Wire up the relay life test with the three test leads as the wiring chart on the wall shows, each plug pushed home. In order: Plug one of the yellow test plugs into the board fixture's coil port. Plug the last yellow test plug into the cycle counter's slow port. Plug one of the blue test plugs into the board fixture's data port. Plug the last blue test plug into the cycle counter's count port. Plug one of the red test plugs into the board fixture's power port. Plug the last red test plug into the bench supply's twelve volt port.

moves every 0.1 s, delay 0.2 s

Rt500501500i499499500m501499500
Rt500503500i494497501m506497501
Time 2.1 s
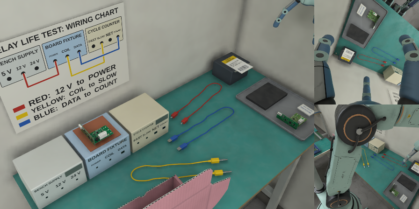C542 R619632490499600500423499436142t500418647i571541647m429541647e638562405

Rt500521506i478488506m522488506
Rt500532507i478488505m522488505
Rt500532505i478487503m522487503
Rt500536499i478487501m522487501
Rt500538492i479487499m521487499
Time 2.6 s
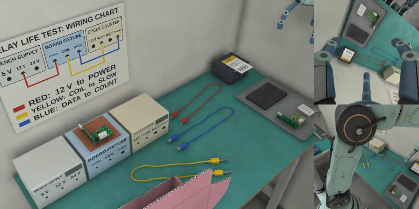C542 R619632490499600500423499436100t500444653i551530652m449530652e638562405

Rt500538486i479488497m521488497
Rt500535481i485491496m515491496
Rt500531476i490494496m510494496
Rt500525476i495497497m505497497
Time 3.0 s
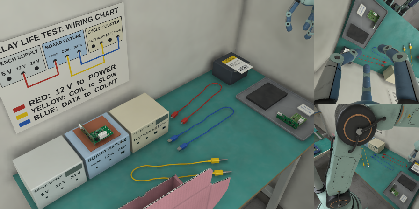C542 R619632490499600500423499436030t500491643i526515650m474515650e638562405

Rt500520478
Rt500514483
Rt500507486
R494504495499501500500
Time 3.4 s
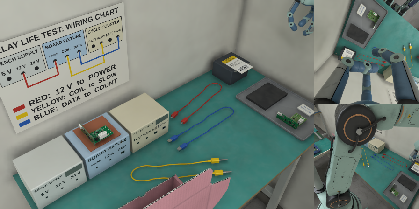C542 R619632490499600500423499436029t500524614i519511647m481511647e638562405

R485511487497503499500t500500495
R479517480496511498500t500499496
R476521476497523497500t500499496
R477521476498531497500
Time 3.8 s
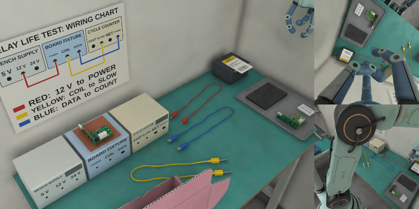C542 R615636486500600497420498439031t500528603i518510647m482510647e636562404

R479520477499534497500
R480519479500534496500
R480519479501533496500
R479519479501534496500t500500501
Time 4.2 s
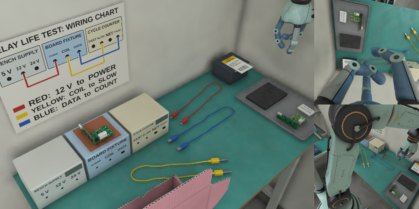C542 R606644476504600494402502481031t500527599i518510647m482510647e635561401

R479519479501534496500
R478520478502534496500t500501502
R478520478503534496500t500501502
R477519478503533496500t500501502
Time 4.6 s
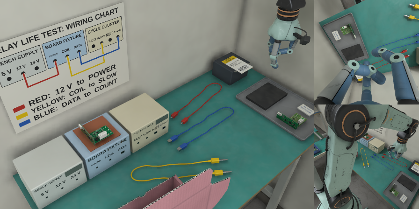C542 R597653467507599493405509531031t500528600i518510647m482510647e632561400

R477520478503534496500t500500501
R477520479504534496500
R477520479504534496500
R477520479505533497500
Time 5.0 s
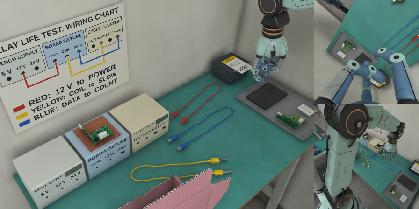C542 R587662457511599493433513573031t500529602i518510647m482510647e628562400

R476521479506533497500
R476520479506533498500
R476520480506534498500
R477520481506533498500
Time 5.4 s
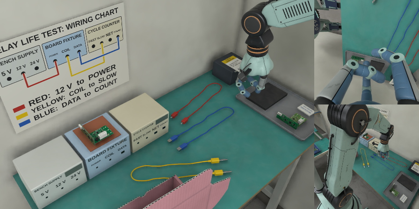C542 R576671448514599495477508597031t500528602i518510647m482510647e622564401

R477520481506533499500
R477520481507533500500
R478520481507533500500
R477520481507534500500
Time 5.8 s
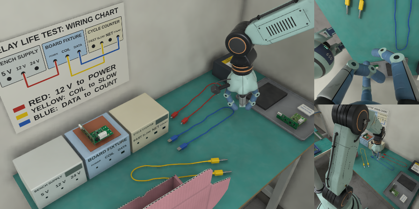C542 R566680440515599497527499596031t500528602i518510647m482510647e615567402

R478520482507533501500
R479520483507533501500
R480520484507533501500
R479522484507534502500
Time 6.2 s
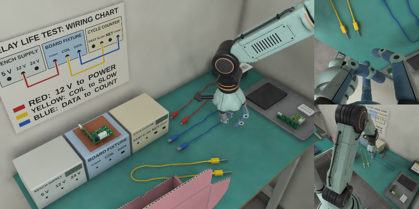C542 R556688432515599500569489571031t500528602i518510647m482510647e607572402

R479523484506534502500
R484523486505528501500
R489524489504521500500
R494518493502513500500
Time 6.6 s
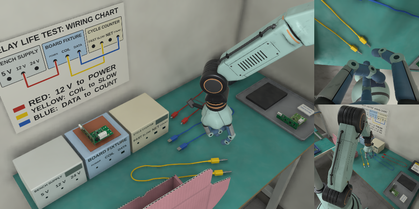C542 R548698425515599502595485528031t500528602i518510647m482510647e597577402

R497507498500505500500
R500501500
hold
hold
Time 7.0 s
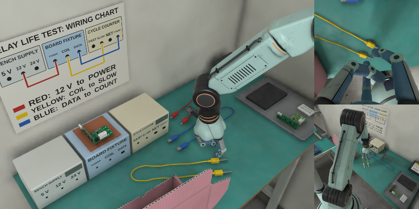C542 R545704422516599502598484512031t500528602i518510647m482510647e594580402

R500509502500501500500
R500524505500502500500
R501531506500502500500
R503528504
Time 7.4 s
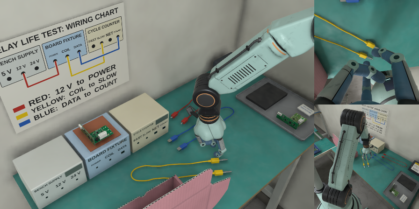C542 R545707423516599502598484511031t500528602i518510647m482510647e592583404

R503522501
R503515500
R502509500
R501505500
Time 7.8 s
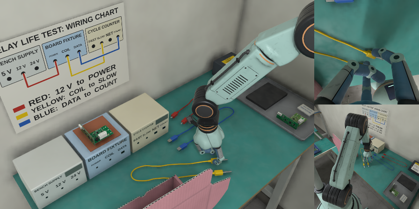C542 R546718424516599501598484510031t500528602i518510647m482510647e588588406

R500503500
hold
hold
hold
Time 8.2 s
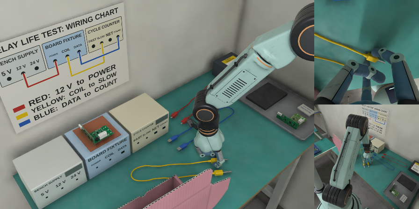C542 R547720424516599502598484510031t500528602i518510647m482510647e587589407

Ri498499500m502499500
Ri485491494m515491494
Ri482490490m518490490
Ri482490489m518490489
Ri481493488m519493488
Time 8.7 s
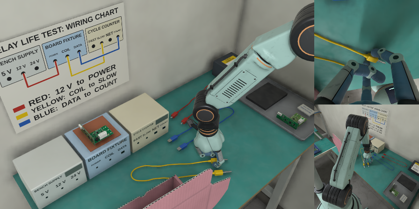C542 R547720424516599502598484510022t500528602i513506645m487506645e587589407

Ri479497487m521497487
Ri477501487
Rm521499488
Rt500500498
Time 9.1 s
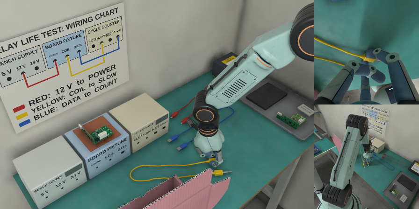C542 R547720424516599502598484510019t500528602i511500642m488502643e587589407

Rm522498488
hold
hold
hold
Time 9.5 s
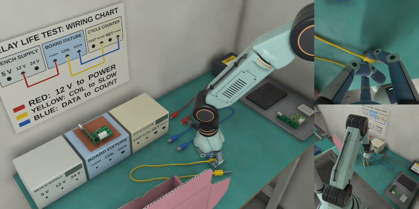C542 R547720424516599502598484510019t500528600i511503643m486502643e587589407

R497488499501498502500
R491476497501495504500
R480472492500485506500
R469475487500474506500
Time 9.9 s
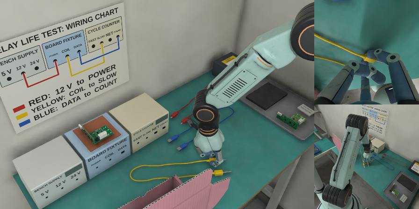C542 R546717424514599503598486512020t500528600i511503643m486502643e589585405

R463483486500468505500
R462491485500467504500
R460496485500466504500
R460497485500466504500
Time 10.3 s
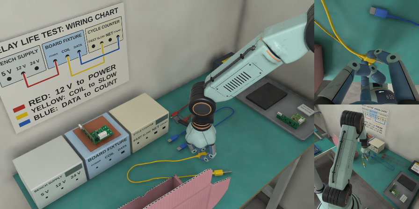C542 R532708419504600506587494549020t500528600i511503643m486502643e589584400

R460499485501466503500
R460499485502466504500
R459500486502466504500
R459500486503466504500
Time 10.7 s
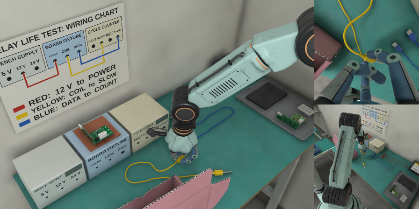C542 R514707412496600507553496585020t500528600i511503643m486502643e582589396

R459500486504466504500
R459500486505466504500
R458501486505467504500
R457502487506467505500
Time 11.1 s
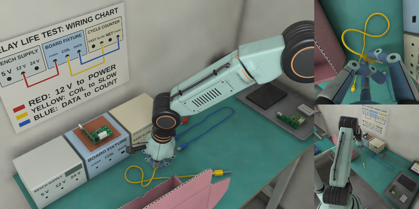C542 R497707406487599508505493600020t500528600i511503643m486502643e575597393

R457504488507467505500
R458507490507469505500
R466512496505477504500
R477514501504487503500
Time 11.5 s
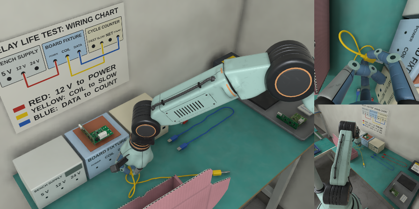C542 R478708401477597508457483589020t500528600i511503643m486502643e568608390

R489510503502494502500
R497503501
hold
hold
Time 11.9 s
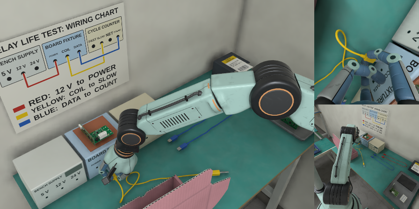C542 R469712401473596508443477579020t500528600i511503643m486502643e565615389

R503499506499500500500
R507497511499499500500
R509496513498498499500
R509497512498498499500
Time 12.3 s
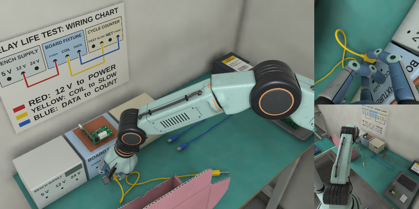C542 R470712402473596507443478579020t500528600i511503643m486502643e566613391

R504501510
R500504509
R498505506
R498504504
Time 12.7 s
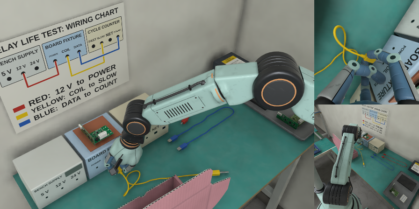C542 R473711407473596505441480578020t500528600i511503643m486502643e567613394

R499503503
R500502503
R499501502
R499501502
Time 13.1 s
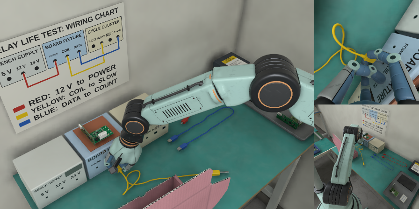C542 R472713409473596505441480578020t500528600i511503643m486502643e566614395

R498500502
R498499502
hold
hold
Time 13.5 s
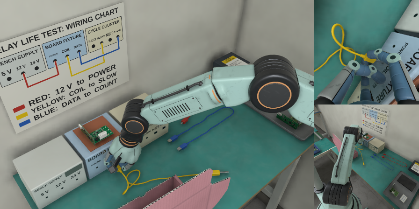C542 R471713410473596505441480578020t500528600i511503643m486502643e566615395

hold
R499500502504501503500
R498500503507501506500
R498500502509502507500
